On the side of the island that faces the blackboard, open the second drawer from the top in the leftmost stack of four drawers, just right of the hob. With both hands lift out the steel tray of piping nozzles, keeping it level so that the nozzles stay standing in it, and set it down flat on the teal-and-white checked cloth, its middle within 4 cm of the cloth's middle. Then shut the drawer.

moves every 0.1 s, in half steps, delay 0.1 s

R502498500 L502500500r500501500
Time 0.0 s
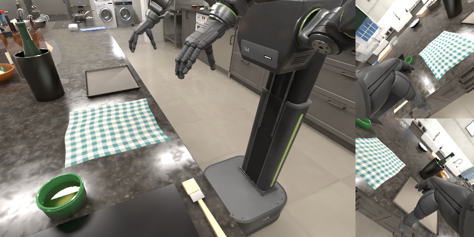C536 R462562468500600500408500460081t513490603i518589604m503590605r489590602l476588586e518499543 L512550373500600500592500540081t513510603i518411604m503411605r489410602l476412586e590496332

R503496508502500500500t500506501i500494501m500494500r500494500l500496502 L504506502500502500500t500494501i500506501m500506500r500506500l500504502
R505494523504500500500t500511501i500489501m500488500r500488500l500491504 L507516505500504500500t500489501i500511501m500512500r500512500l500509504
R512490554510500501500t500511501i500488501m500488500r500488500 L513540510500508500500t500489501i500512501m500512500r500512500
R520486589516498500500t500512500i500489500m500488500r500489500 L518566516500514500500t500488500i500511500m500512500r500512500
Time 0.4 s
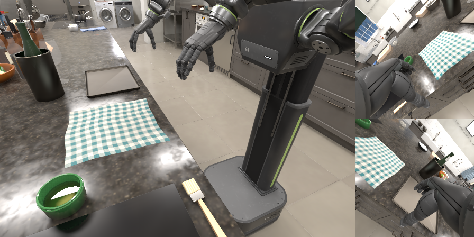C536 R463561473500600503408501460065t513500605i518577606m503578605r490578602l476580589e520500545 L513554374500600500593500538065t513500605i518423606m503422605r490422602l476420589e590497332

R529484616517494496500t500512500i500489500m500488500r500488500l501493503 L524596523500522502500t500488500i500511500m500512500r500512500l501507503
R539488631515488490500t500512500i500489500m500488500r500488500l501489502 L529618529500528502500t500488500i500511500m500512500r500512500l501511502e482550482
R544498608512480487500t500513500i500489500m500488500r500488500l500484502 L531622532500528502500t500488500i500511500m500512500r500511500l500512502
R542508573506472487500t500504500i500495500m500495500r500494500l500491500e520694540 L529614529500526500500t500496500i500501500m500501500r500505500l500509500e481536490
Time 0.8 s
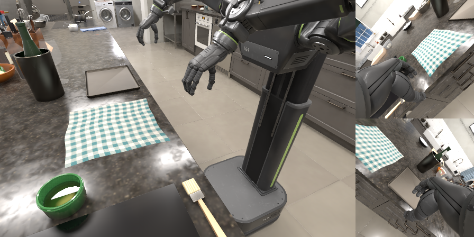C536 R468559491502600509410506457040t513513605i518566606m503566605r489566602l477568592e530519560 L516569378499600499597501526041t513488605i518434606m503434605r490434602l477431592e588504329

R535516542501468488500t500505500r500495500l500494500e514644518 L527606527502524500500t500493499i500503499m500501499r500504500l500506500e477554487
R534520536497464488500t500499500i500497500m500498500l500500499e527592513 L525608525502524502500t500499500i500503500m500503500l500502500e478578483
R538522540495462487500t500504500i500495500m500495500r500496500l500497500e540558517 L529620527500526502500i500503500m500502500l500502500e474600481
R538522535493458489500t500501500i500499500m500499500e542540517 L528632535499524506500t500496500i500504500m500503500
